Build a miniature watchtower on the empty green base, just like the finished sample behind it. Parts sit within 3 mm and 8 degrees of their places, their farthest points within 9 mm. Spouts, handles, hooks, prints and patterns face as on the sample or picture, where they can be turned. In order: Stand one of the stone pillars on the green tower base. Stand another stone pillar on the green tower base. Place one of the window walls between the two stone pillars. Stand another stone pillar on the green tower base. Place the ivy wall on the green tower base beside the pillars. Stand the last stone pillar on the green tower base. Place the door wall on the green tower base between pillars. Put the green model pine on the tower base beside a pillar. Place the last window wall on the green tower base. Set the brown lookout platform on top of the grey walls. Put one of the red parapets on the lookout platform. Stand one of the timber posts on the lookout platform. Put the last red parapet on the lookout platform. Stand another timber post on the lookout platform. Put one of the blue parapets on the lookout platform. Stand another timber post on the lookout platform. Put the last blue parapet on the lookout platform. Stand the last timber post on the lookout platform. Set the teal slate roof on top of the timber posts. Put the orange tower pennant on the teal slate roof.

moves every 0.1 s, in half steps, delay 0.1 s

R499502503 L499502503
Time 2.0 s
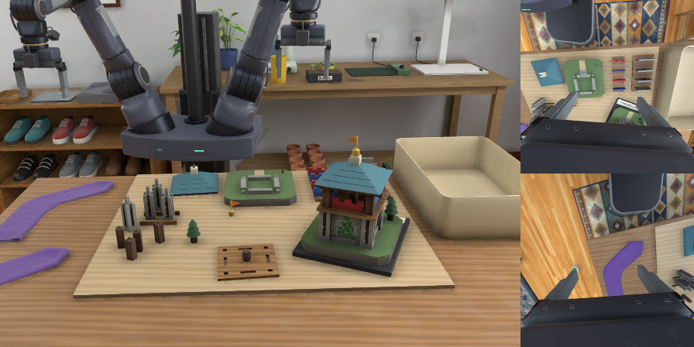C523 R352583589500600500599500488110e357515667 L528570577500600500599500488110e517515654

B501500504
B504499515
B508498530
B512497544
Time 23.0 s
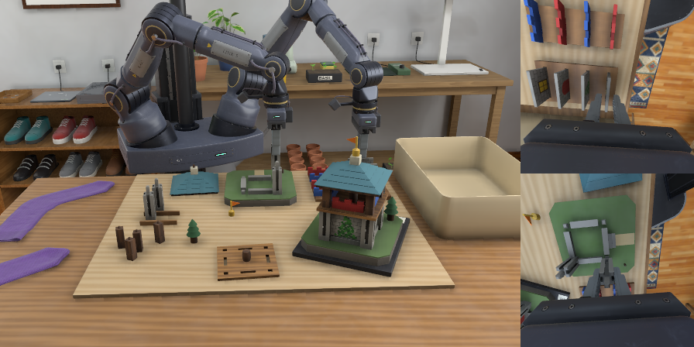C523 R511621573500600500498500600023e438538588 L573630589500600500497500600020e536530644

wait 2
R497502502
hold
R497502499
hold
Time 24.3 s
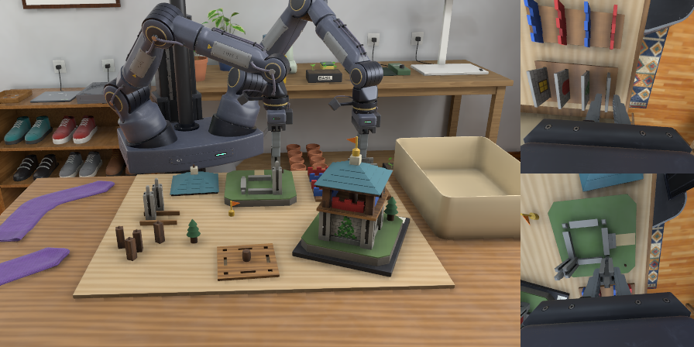C523 R511622573500600500498500600023e438538588 L572630589500600500497500600020e536530644

L498500501
hold
L498502501
R497516502 L498512501
R497530502500498500500 L497522502
R497528502 L497526502
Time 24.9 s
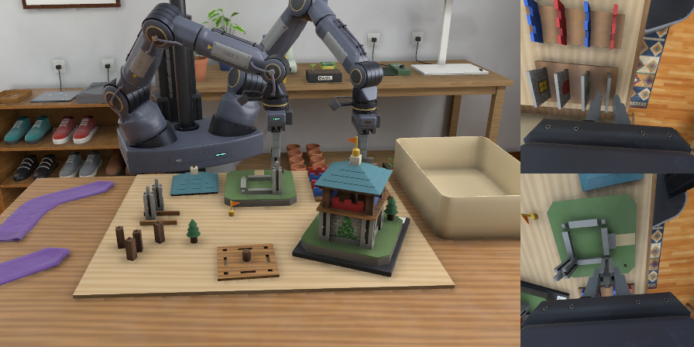C523 R511623573500600500498500600023e438539588 L573631589500600500497500600020e536530644

R498520501 L497526502
R496518501 L498518501
R496520501 L498510501
R496520501
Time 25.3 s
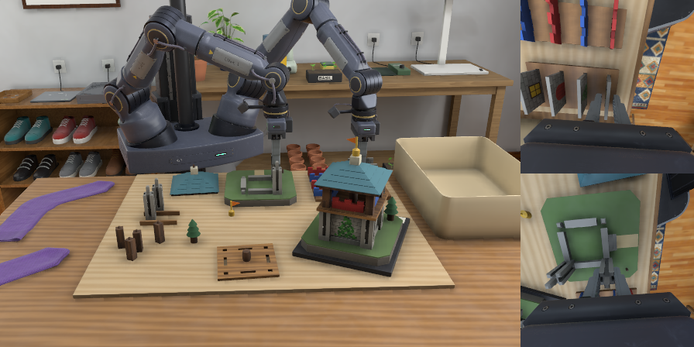C523 R511627573500600500497500600023e439540587 L572636590500600500497500600020e538532642

R496522501
R496520501
hold
R494520502
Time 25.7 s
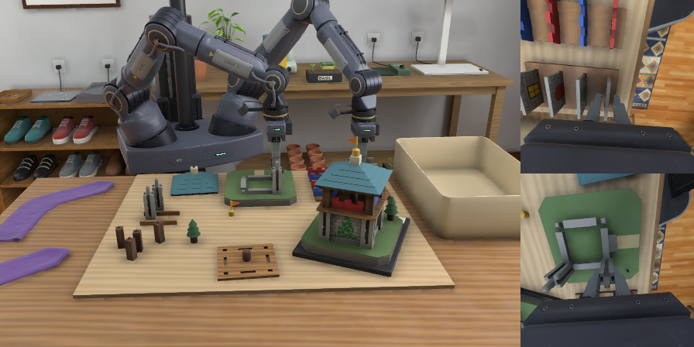C523 R511629573500600500497500600023e440541587 L572636590500600500497500600020e538532642

R494518502
R494512502
R495504503
hold
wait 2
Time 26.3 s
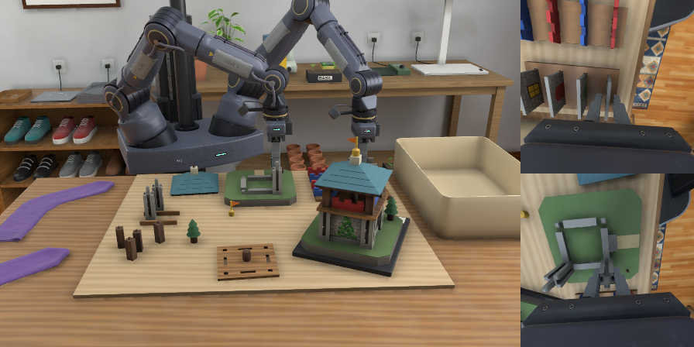C523 R511629573500600500497500600023e439540587 L573636589500600500497500600020e538532642

hold
R497504502501500502516 L498500501500500500480
hold
hold
R495504503500500500500
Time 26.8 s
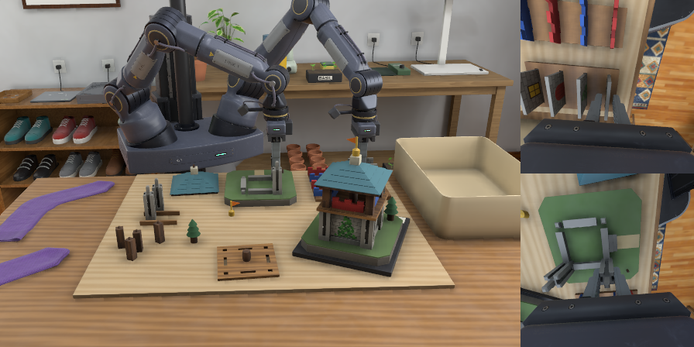C523 R511629573500600500497500600023e440541587 L573636589500600500497500600012e538532642

R496502501
hold
R498492501 L498496501
R497478502 L497486502
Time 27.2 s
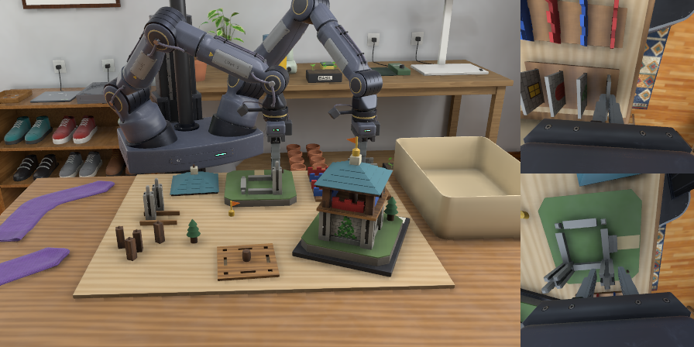C523 R510629573500600500497500600039e440541587 L573636589500600500497500600005e538532642

R498460501 L497470502
R498446501 L497454502
R488446496500504500500 L491444497500508500500
R472460487500510500500 L472442490500520500500
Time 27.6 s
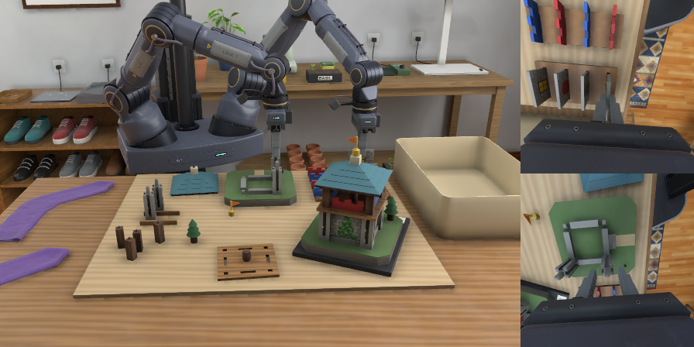C523 R510620573500600500497500600039e438538588 L572628590500600500498500600005e536530645

R448478472500520500500 L447444477500536500500
R421492456500534500500 L422448467500552500500
R402500444500546500500 L405456460500564500500
R396504443500554500500 L403464458500570500500
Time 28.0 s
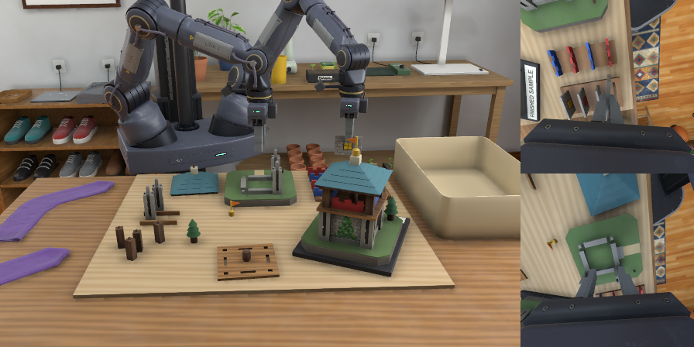C523 R500615567500600500513500599039e429532588 L562618585500600500523500597005e531525648

R394506440500560500500 L406468458500574500500
R391506439500564500500e431480497 L406470461500578500500
R391504439500566500500 L405470460500578500500
R393504441500568500500 L405470460500576500500
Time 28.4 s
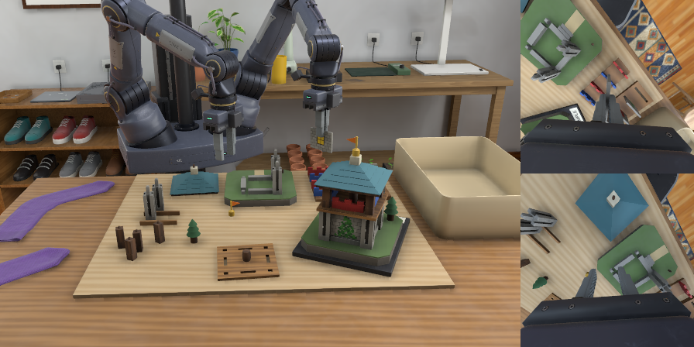C523 R474616552500600500559500581039e414527587 L539609575500600500577500564005e527523647

R398504442500566500500 L407470460500570500500
R394506440501566502500 L408470462500564500500
R396504439500560500500 L418476465500550500500e490508470
R402504444498552501500 L435488473500536500500
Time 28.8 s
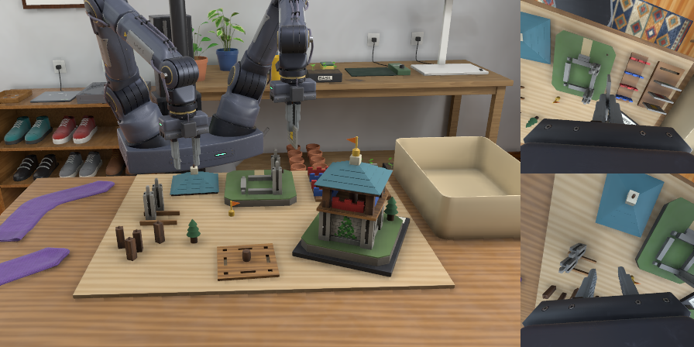C523 R452617539500600501591500542039e403524588 L519602566500600500598500519005e523523642

R413506451498542501500 L455498482498524501500
R429510460500530500500 L472508490498514501500
R448514472500520500500 L488512496500506500500
R470518486500512500500 L496512501
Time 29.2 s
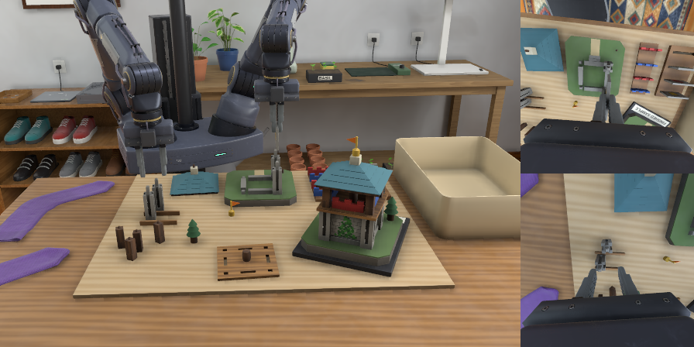C523 R434618528500600500599500515039e396524587 L511602562500600500600500503005e522525637

R487516494498506501500 L499508503500500500500
R496512501498502501500 L499506503
R499508503 L501504502
R499506503
